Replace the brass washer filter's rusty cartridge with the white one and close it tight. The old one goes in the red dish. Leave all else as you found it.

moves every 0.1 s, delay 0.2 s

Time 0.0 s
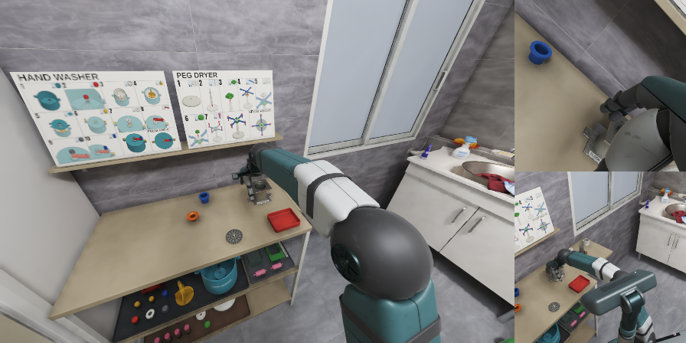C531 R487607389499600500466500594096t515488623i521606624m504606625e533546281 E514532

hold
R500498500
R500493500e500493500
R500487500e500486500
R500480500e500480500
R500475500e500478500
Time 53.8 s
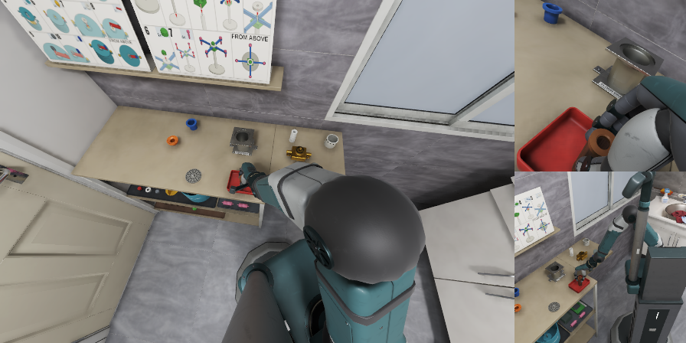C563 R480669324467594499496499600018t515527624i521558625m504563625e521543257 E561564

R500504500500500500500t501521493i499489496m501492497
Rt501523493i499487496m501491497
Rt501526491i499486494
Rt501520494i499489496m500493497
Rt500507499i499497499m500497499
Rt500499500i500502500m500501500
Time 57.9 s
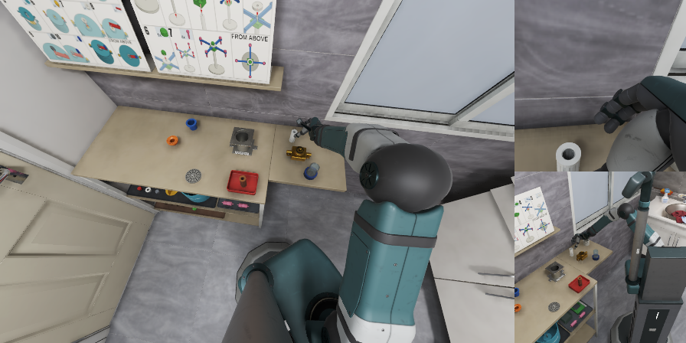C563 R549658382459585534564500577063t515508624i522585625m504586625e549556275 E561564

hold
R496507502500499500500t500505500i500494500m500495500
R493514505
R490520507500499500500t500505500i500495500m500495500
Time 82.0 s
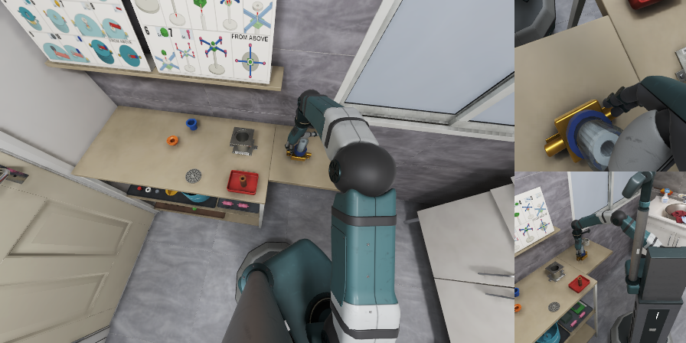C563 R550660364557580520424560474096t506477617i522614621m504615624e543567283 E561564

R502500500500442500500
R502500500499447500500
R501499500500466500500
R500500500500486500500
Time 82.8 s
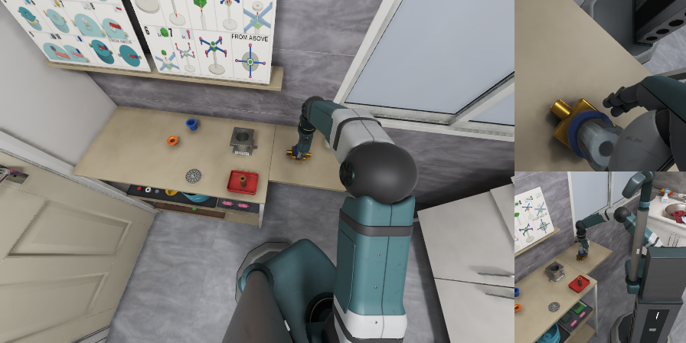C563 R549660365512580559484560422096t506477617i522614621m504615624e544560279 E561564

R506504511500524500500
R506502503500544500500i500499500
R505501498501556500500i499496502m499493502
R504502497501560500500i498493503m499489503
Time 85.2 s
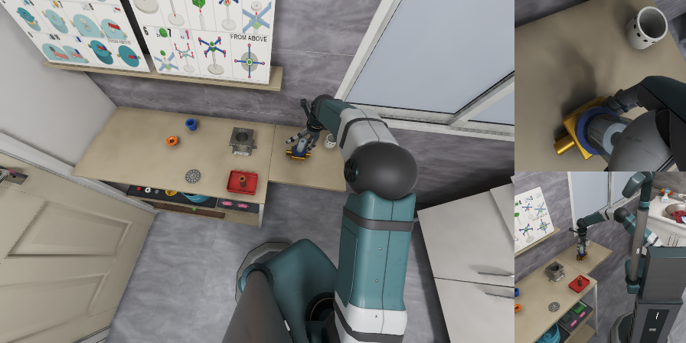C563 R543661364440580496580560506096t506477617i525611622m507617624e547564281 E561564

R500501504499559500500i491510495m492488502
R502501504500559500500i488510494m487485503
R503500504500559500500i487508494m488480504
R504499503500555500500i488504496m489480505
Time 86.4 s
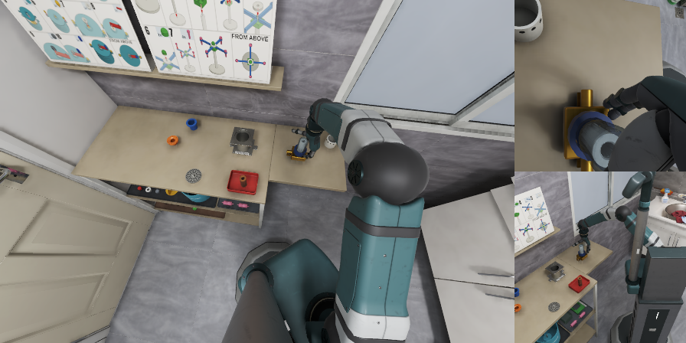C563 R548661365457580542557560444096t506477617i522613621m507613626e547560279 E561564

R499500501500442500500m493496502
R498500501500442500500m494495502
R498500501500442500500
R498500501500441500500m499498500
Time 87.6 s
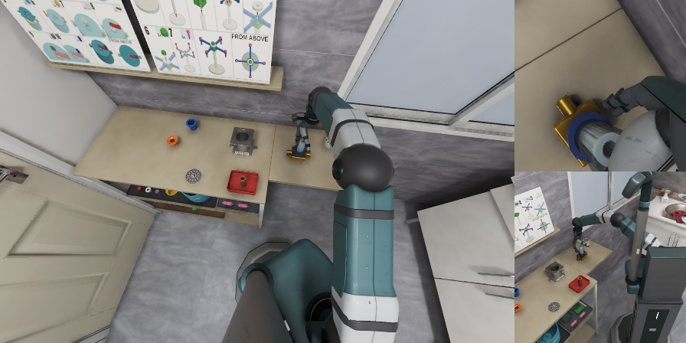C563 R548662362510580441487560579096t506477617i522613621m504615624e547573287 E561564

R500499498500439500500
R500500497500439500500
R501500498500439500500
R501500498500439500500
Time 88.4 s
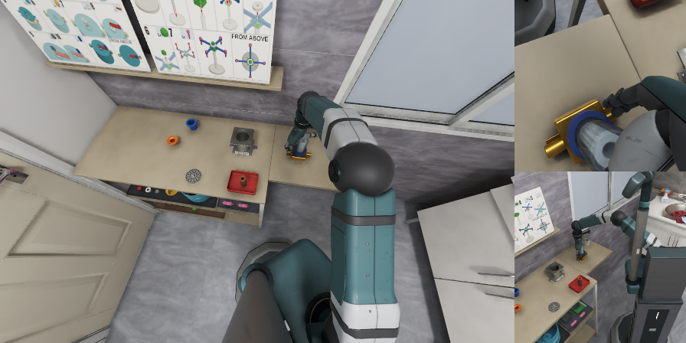C563 R550662364557580520424560474096t506477617i522613621m504615624e543567284 E561564

R502503502500442500500
R502505504499446500500
R502503504500466500500
R501501502500487500500
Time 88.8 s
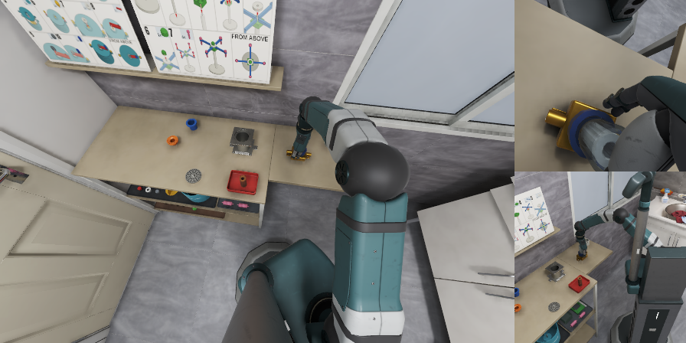C563 R549662366524580555468560427096t506477617i522613621m504615624e543562281 E561564

R500500500500498500500
hold
Ri499493503m500490502
Ri500491503m500479503
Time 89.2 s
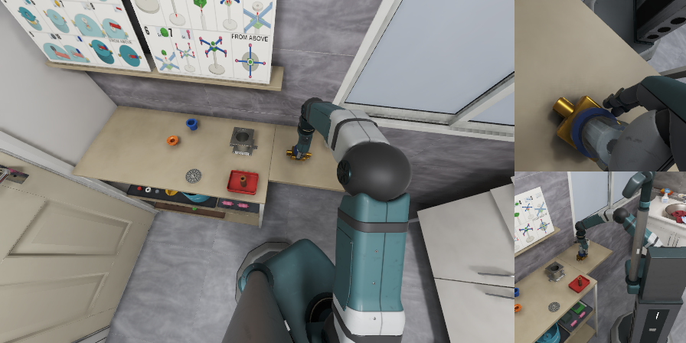C563 R549663367513580559483560422096t506477617i522613621m504615624e544562281 E561564

Ri500483505m500478502
Ri501478505m500478501
Ri501478504m500478500
R501497504i501478503m500478500
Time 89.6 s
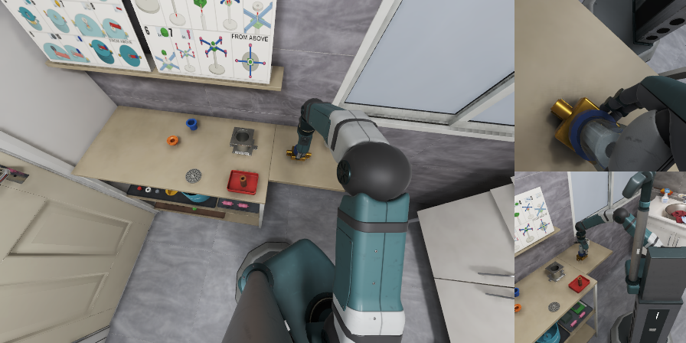C563 R549663366513580558483559421096t506477617i522604625m504604626e544562281 E561564

Ri500478503m500478499
Ri500478502m500478498
Ri499478502
Rm501479498
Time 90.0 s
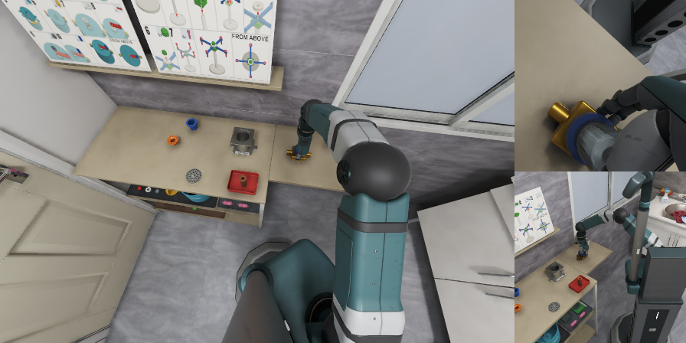C563 R549664365513581557483559421096t506476617i523598626m503597626e544562281 E561564

Rm501479498
Rm502479498
hold
R502495509503503500500
R502497508503521500500
R503499508503542500500
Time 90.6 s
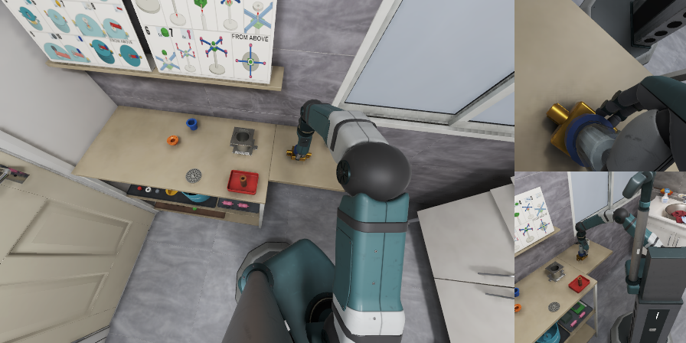C563 R549664365513581557483558420096t506477617i523596627m504595626e544562281 E561564

R502500508503554499500
R502501509503556499500m500479498
R504501508503557499500
R506500507503558499500
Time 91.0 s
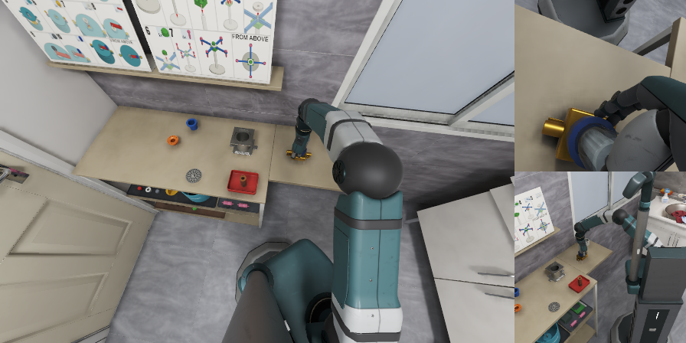C563 R550665364538581544449559437096t506477617i524593627m505595626e543565283 E561564

R507500506503559500500
R509500505503559500500
R510500502502559500500
R510500500501559500500
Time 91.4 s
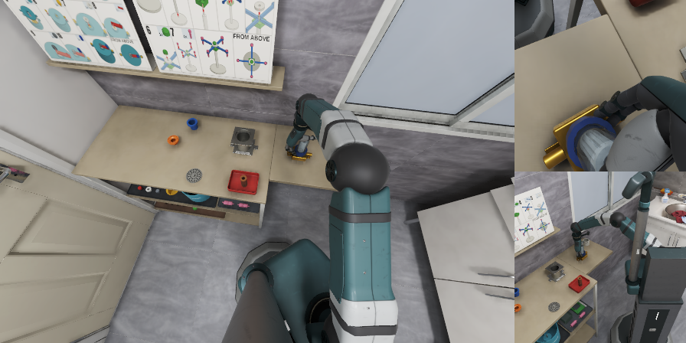C563 R550664363560580504421560492096t506477617i524593627m505594625e543570285 E561564

R510501499501560500500
R509501497500561500500
R508500495499560500500
R506500493499560500500
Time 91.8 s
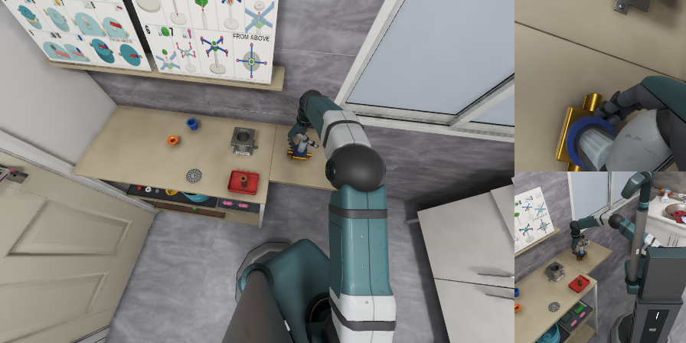C563 R549664362545580460441560554096t506477617i524593627m505594625e545574287 E561564

R504500492499559500500
R503500492498559501500
R501500492498559501500
R499500492498559501500
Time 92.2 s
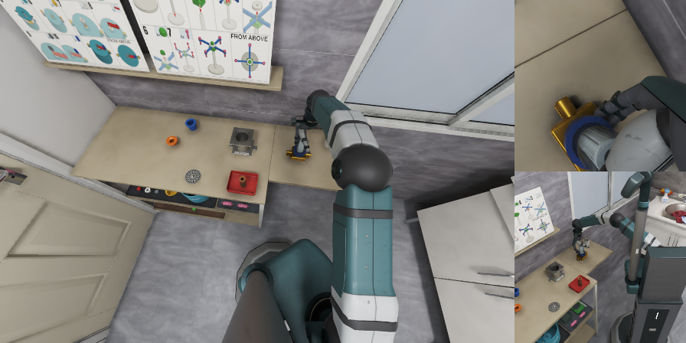C564 R547665362500581442500558581096t506477617i524594627m505594625e548573286 E561564

R497500492497558501500
R495500493497556501500
R494500493497545500500
R493500492498535500500
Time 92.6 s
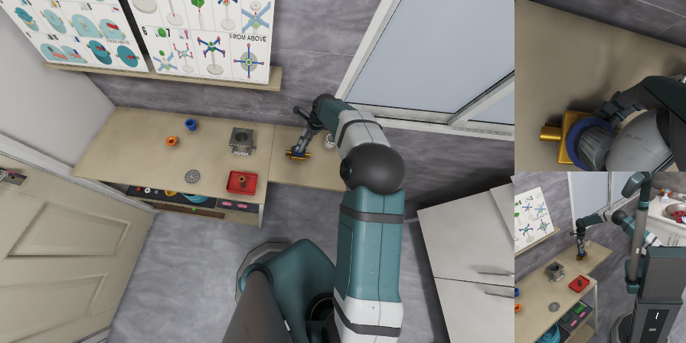C563 R546665363456581461558559556096t506477617i524592627m504593625e549569284 E561564

R492500493498529500500i498483500
R491500493498528500500
R491500493498528500500i498483501
R490500494498528500500
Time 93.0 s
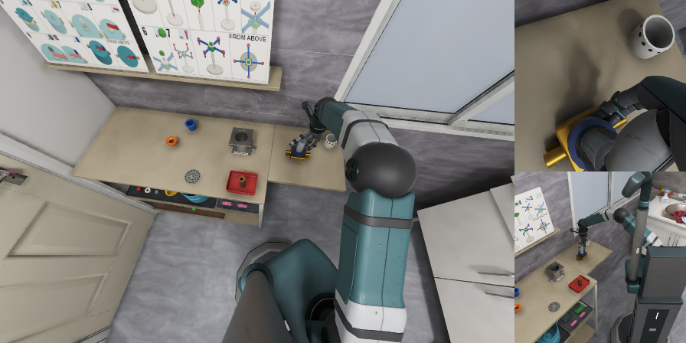C563 R546665364441580489578560518096t506477617i524592627m505595625e549565282 E561564

R489501495498527500500m499482499
R489501494498527500500
R489501494498528500500
R489501494498527500500
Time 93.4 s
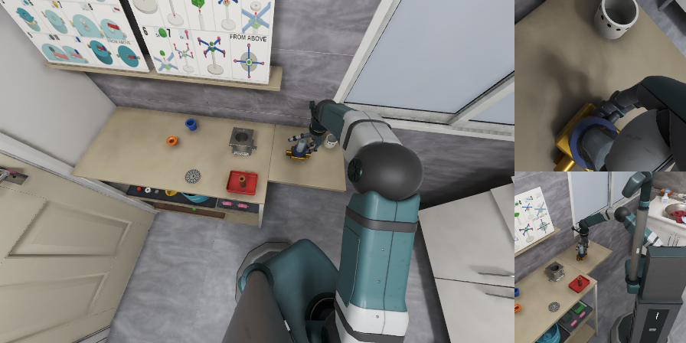C563 R547665365441580512579561488096t506477617i526592628m508597625e548563280 E561564

R488501494497518500500
hold
Rm494479500
Rm495482500
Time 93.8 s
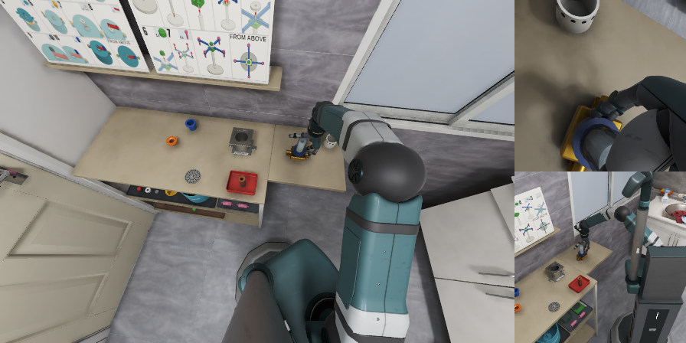C563 R547665366447579530570561464096t506477617i529589628m511598624e547562279 E561564

R489500494i495489500m497486500
R494499494498501500500i498496500m498495501
R498497494498500500500i500501500m500501500
R500493494498500500500i499503500m499503500
R500489496
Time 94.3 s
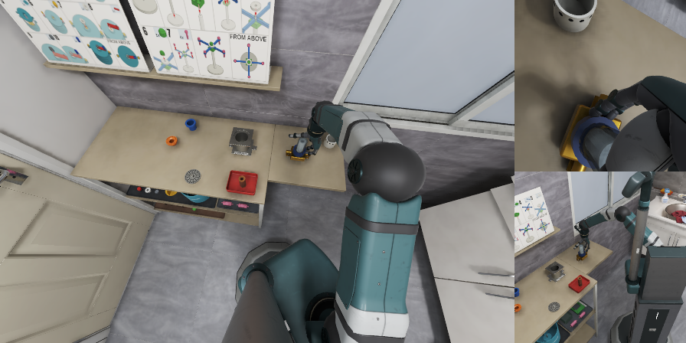C563 R547665365447579529571561464096t506477617i530590628m512599624e548562279 E561564

R501482498
R502474499499502500500i498497501
R502462499i499496501
R502453499t504505503i497505499m498505501
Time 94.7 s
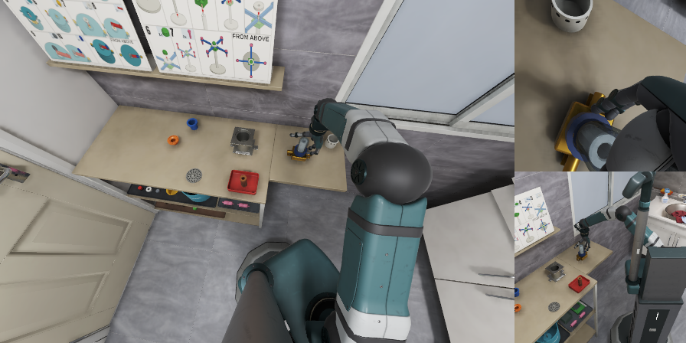C563 R548660364447580528571560463096t506477617i530596627m511602624e549560279 E561564

R501448500501500500500t506507504i495509498m496505501
R499448497502499500500t507508504i494510497m495503501
R498453489506496499500t505506503i495506498m496501500
R498461481510493499500t503504502i497505498
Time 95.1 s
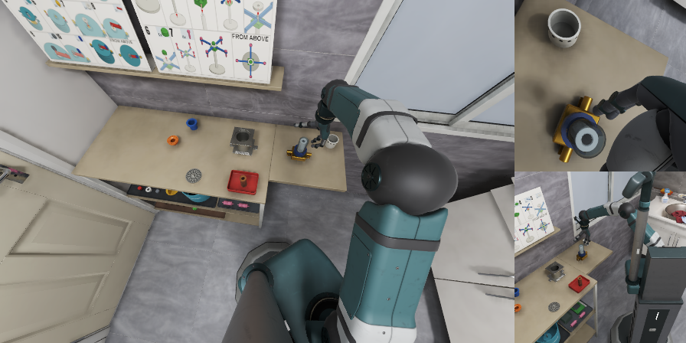C563 R549643364447580529570560462096t509480620i527598627m509606625e549553273 E561564

R498472476513491498500t502503501
R498482475514491498500m499500500
R499489474514491497500
R499492473514491496500
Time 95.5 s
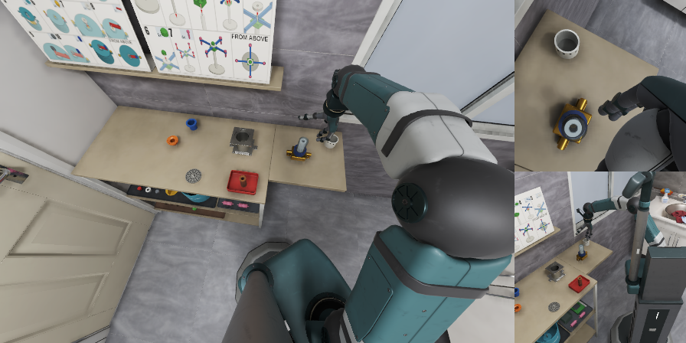C563 R548626358446577534574563476096t515487623i521602625m505607625e548541259 E561564

R500493474513491496500
R500494476512492496500
R500496482510494497500
R499498488507496498500
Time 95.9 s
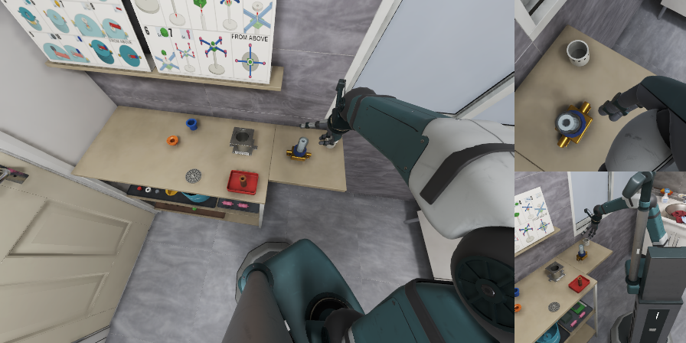C563 R548622348444571542579562499096t515488623i521602625m504607625e547532242 E561564

R500499494
hold
R500499500500500500500
hold
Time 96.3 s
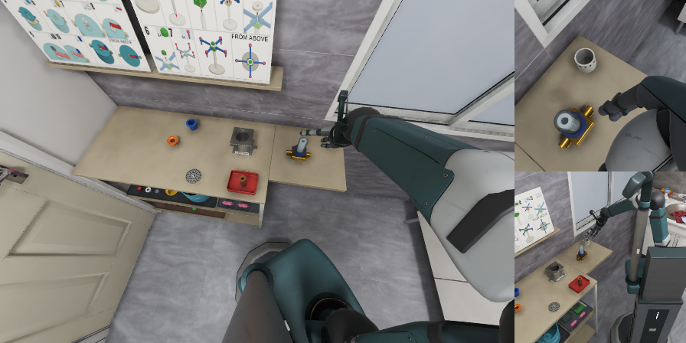C563 R547621342444569546580558511096t515488623i521602625m504607625e546529233 E561564

R500500500
hold
hold
hold
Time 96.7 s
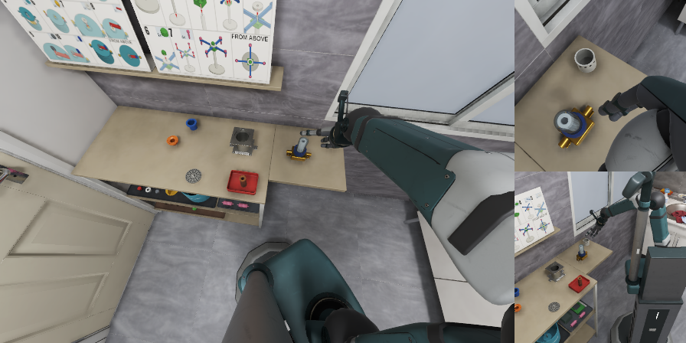C563 R547621342444569546581558511096t515488623i521602625m504607625e546529233 E561564

hold
hold
hold
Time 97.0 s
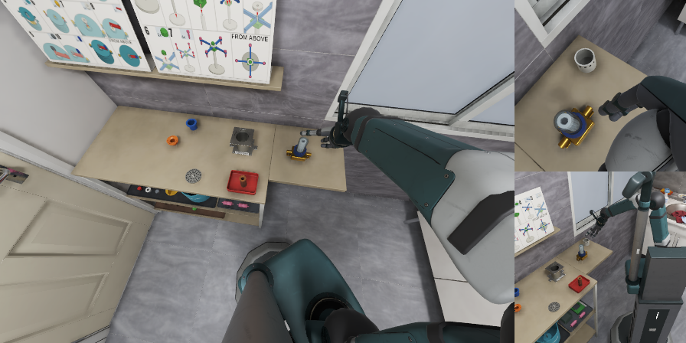C563 R547621342444569546581558511096t515488623i521602625m504607625e546529233 E561564

hold
hold
hold
hold
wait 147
done
